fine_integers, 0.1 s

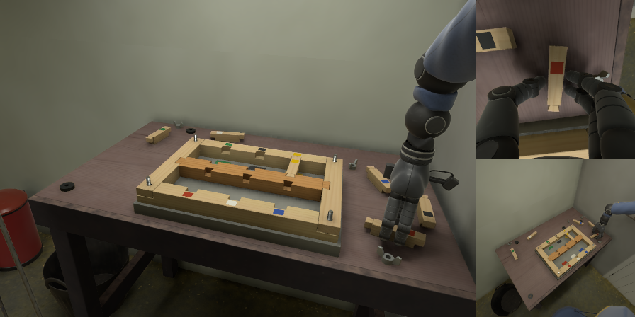R 532 -761 30, -1 1 -100, -97 26 1, 35, tips 0 -29 176, 15 28 178, -15 28 178. Base. Camera -142 -558 499, 87 22 -45, 26 -97 3
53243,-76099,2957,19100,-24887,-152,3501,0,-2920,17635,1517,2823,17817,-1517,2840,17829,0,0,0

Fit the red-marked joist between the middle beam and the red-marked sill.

53250,-76062,2466,19120,-24913,-95,845,0,-1820,17635,1517,1623,17817,-1517,1640,17829,0,0,1
